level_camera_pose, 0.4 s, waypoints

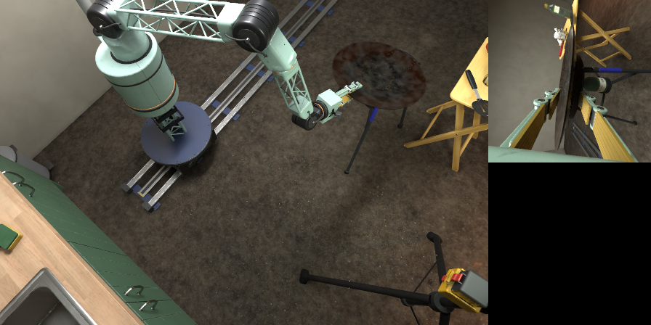R 406 1216 888, 75 30 59, -23 96 -19, 52. Base. Camera 1981, -9 91 40, 100 10 0
R601804472575530559477596481052 B500500500

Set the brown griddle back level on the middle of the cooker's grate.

R599803469569545556465589472023
